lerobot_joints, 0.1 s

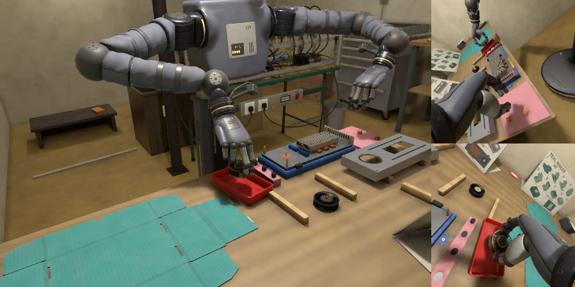R joints 74 69 -93 125 39 -66 77, 486 -278 69, -1 1 -100, 99 -14 -1, 52, tips 15 13 124, 24 80 125, 7 80 125, -10 42 56, -22 42 51. L joints 79 65 -87 104 117 -64 -62, 459 234 116, 0 0 -100, 2 100 0, 21, tips 15 -29 124, 24 -65 125, 7 -64 125, -10 -40 66, -22 -39 60. Torso joints 718. Base. Camera 1061 -686 468, -78 46 -43, 53 85 -4
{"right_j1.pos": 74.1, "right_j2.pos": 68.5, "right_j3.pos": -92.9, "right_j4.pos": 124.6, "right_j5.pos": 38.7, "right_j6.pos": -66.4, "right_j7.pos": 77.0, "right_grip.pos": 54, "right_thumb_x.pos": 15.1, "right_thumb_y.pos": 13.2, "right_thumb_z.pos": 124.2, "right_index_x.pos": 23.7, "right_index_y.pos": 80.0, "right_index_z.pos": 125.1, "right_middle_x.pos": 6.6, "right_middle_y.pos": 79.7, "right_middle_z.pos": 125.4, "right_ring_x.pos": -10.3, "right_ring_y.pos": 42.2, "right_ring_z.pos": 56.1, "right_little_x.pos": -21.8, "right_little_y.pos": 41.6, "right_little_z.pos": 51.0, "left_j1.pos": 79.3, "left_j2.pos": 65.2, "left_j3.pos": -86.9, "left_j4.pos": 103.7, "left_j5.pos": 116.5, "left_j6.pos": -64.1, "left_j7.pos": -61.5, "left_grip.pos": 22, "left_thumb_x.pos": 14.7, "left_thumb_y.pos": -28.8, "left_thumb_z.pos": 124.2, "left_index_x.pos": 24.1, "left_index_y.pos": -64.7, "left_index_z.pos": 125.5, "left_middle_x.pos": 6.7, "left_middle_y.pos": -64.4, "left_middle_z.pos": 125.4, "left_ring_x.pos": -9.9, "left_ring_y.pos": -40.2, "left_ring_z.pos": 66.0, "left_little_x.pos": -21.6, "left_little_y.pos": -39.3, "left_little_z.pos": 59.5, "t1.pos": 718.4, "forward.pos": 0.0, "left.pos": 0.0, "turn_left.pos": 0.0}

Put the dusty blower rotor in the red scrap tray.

{"right_j1.pos": 71.7, "right_j2.pos": 67.7, "right_j3.pos": -93.6, "right_j4.pos": 123.3, "right_j5.pos": 35.6, "right_j6.pos": -64.9, "right_j7.pos": 78.4, "right_grip.pos": 39, "right_thumb_x.pos": 16.2, "right_thumb_y.pos": 30.4, "right_thumb_z.pos": 121.8, "right_index_x.pos": 22.8, "right_index_y.pos": 72.2, "right_index_z.pos": 124.4, "right_middle_x.pos": 6.5, "right_middle_y.pos": 69.1, "right_middle_z.pos": 123.2, "right_ring_x.pos": -10.5, "right_ring_y.pos": 42.5, "right_ring_z.pos": 55.9, "right_little_x.pos": -21.1, "right_little_y.pos": 40.8, "right_little_z.pos": 51.8, "left_j1.pos": 79.4, "left_j2.pos": 65.2, "left_j3.pos": -86.9, "left_j4.pos": 103.8, "left_j5.pos": 116.4, "left_j6.pos": -64.1, "left_j7.pos": -61.4, "left_grip.pos": 22, "left_thumb_x.pos": 14.7, "left_thumb_y.pos": -28.9, "left_thumb_z.pos": 124.2, "left_index_x.pos": 24.1, "left_index_y.pos": -64.7, "left_index_z.pos": 125.5, "left_middle_x.pos": 6.7, "left_middle_y.pos": -64.3, "left_middle_z.pos": 125.4, "left_ring_x.pos": -9.9, "left_ring_y.pos": -40.3, "left_ring_z.pos": 65.2, "left_little_x.pos": -21.5, "left_little_y.pos": -39.3, "left_little_z.pos": 59.6, "t1.pos": 718.4, "forward.pos": 0.0, "left.pos": 0.0, "turn_left.pos": 0.0}
